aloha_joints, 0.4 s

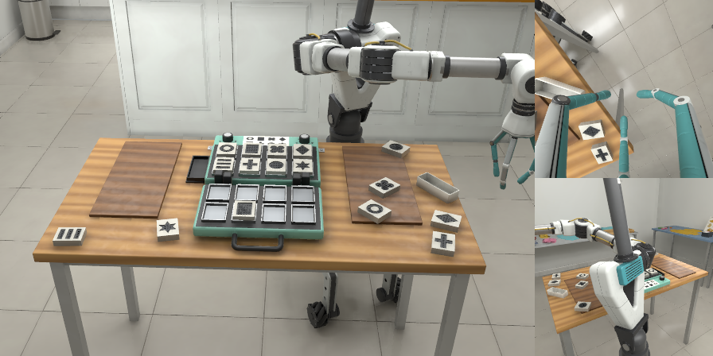R joints 118 2 -98 66 107 -89 59, 704 94 106, 1 1 -100, 100 7 1, 57, tips 0 -35 199, 30 18 199, -30 18 199. Torso joints 200. Base. Camera 1730 -1031 976, -78 32 -53, 38 92 0
[2.058, 0.030, -1.709, 1.156, 1.876, -1.561, 1.036, 0.33, 0.000, -0.035, 0.199, 0.030, 0.018, 0.199, -0.030, 0.018, 0.199, 0.200, 0.000, 0.000, 0.000]

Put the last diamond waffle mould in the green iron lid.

[2.069, 0.251, -1.713, 1.391, 1.853, -1.551, 0.753, 0.41, 0.000, -0.044, 0.199, 0.038, 0.022, 0.199, -0.038, 0.022, 0.199, 0.200, 0.000, 0.000, 0.000]
